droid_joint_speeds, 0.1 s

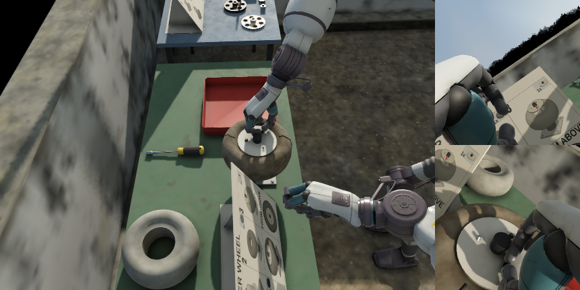R joints 137 35 -127 106 68 -31 63, 753 -30 175, -7 13 -99, 90 44 -1, 0, tips 24 45 134, 28 69 136, 9 56 79. L joints 130 81 -119 131 3 -37 89, 690 297 258, 55 -13 -83, -81 19 -56, 6, tips 24 -39 133, 26 -77 136, 9 -55 93. Torso joints 424. Base. Camera 840 686 1043, 5 -60 -80, -100 -3 -4

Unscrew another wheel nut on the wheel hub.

[-0.03, 0.03, 0.06, 0.00, 0.01, -0.04, -0.04, 1.00, -0.001, -0.035, 0.020, -0.002, 0.023, 0.014, 0.000, 0.000, 0.000, 0.02, 0.00, 0.00, 0.01, 0.02, -0.01, -0.02, 0.95, 0.000, 0.000, 0.000, 0.000, 0.000, 0.000, 0.000, 0.000, 0.000, -0.006, 0.000, 0.000, 0.00]
